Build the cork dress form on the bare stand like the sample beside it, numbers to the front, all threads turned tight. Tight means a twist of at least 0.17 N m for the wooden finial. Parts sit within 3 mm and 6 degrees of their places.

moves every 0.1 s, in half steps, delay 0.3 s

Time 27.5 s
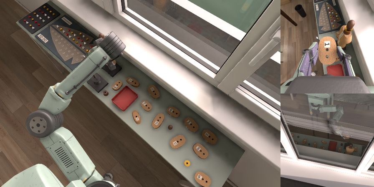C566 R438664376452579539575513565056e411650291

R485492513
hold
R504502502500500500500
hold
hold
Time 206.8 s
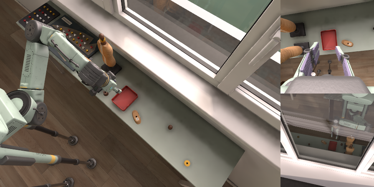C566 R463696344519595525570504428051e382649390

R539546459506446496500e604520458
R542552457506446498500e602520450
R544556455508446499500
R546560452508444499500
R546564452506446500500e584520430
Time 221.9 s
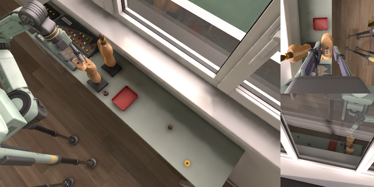C566 R420666364529595485432509427035e326656383

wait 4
R504498522
R510498545e508500505
R513498557
R514500555
R509510541502500500500
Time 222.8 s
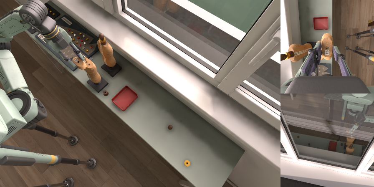C566 R420665367528595485432508427035e327656384

R506520523
R501520508
R500518502
hold
hold
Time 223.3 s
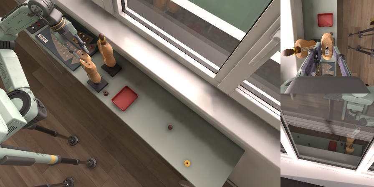C566 R423668378528595485432509427035e330659386

R502510500
R504504500e500494498
R504504498e500494498
R504506498e500498500
R504510498e498502500
R504516498
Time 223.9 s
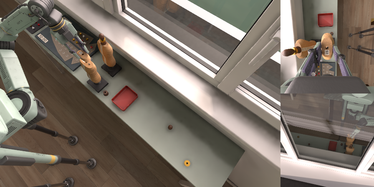C566 R423668378528595485432509427035e329658386

hold
hold
R504510498
R504504498
hold
hold
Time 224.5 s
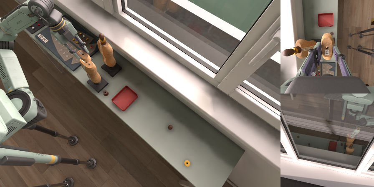C566 R423668378529595485432509427035e329658386

R502510498
R502516498
hold
hold
R500510500
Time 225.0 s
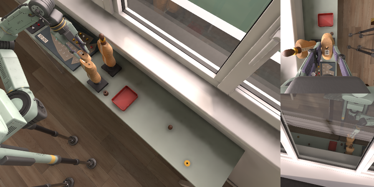C566 R423668378528595485432509427035e330658386

R500506502
R498504502
R498506504
R498510504
R498516502
hold
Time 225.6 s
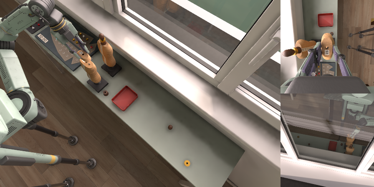C566 R423668378528595485432509427035e330659386

R500516502500500502500
hold
hold
R500510500
R502504498
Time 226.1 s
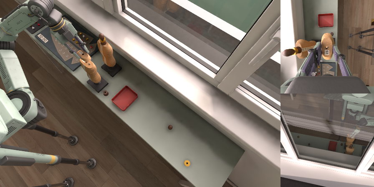C566 R423668378530594485432509427035e329660386

hold
R502506496
R502510496e494498498
R502514496
R502516496
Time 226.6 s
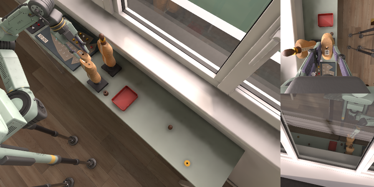C566 R423668378529595485432509427035e330659386

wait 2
R502510496
R502504496
hold
R502506496
R502510498
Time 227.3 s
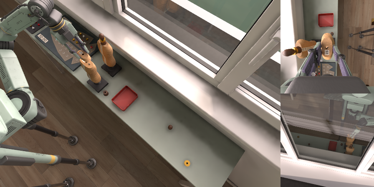C566 R423668378529595485432509427035e329658386

R502516498
hold
hold
R500510500
R498504502
